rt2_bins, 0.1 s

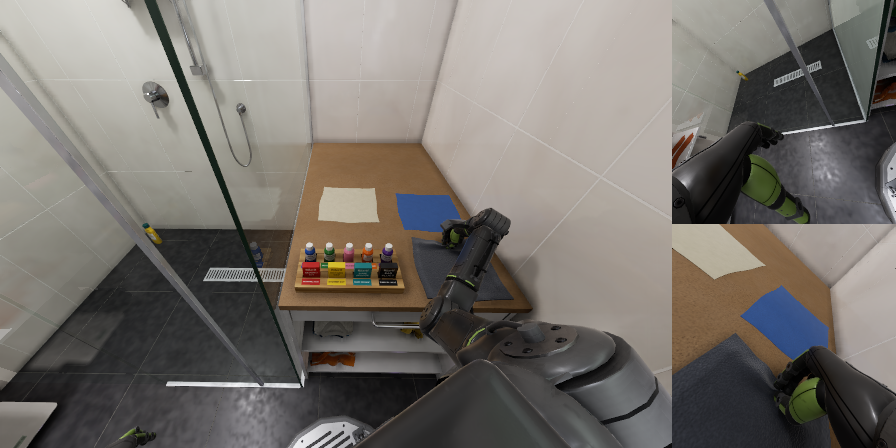R 399 -636 836, 0 -1 -100, 87 -49 0, 0, tips 16 38 122, 23 51 125, 4 52 123, -12 49 122, -27 51 109. L 280 321 724, -17 0 -99, -99 0 17, 96, tips 15 12 123, 21 -106 124, 4 -106 125, -13 -107 122, -28 -104 102. Base. Head -27 42. Camera 94 -38 1420, 66 -34 -67, -45 -89 0

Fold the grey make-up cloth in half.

0 128 128 128 128 128 128 255 128 129 127 128 127 128 128 127 128 128 128 128 128 128 128 128 128 128 128 128 128 0 128 128 128 128 128 128 128 128 128 128 128 128 128 128 128 128 128 128 128 128
